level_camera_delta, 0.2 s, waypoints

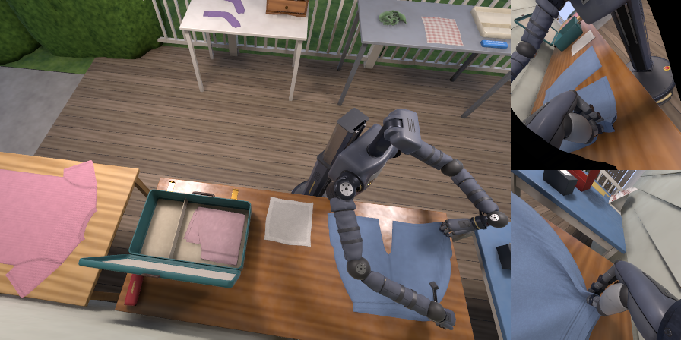R 817 1330 -37, 6 100 -1, 97 -6 -25, 0, tips 17 35 125, 21 49 125, 6 49 126, -12 47 122, -27 49 110. L 968 1296 348, 0 100 0, 100 0 0, 0, tips 14 -37 125, 22 -51 126, 3 -51 125, -12 -47 122, -27 -49 110. Base. Camera 1392, 0 88 47, 100 0 0

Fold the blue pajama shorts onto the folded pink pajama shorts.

R490486502500500498501t503538481i497479489m500488493l500500500 L483476502499500498500t506462480i497521490m502510495r500499500l500500500 B500500500
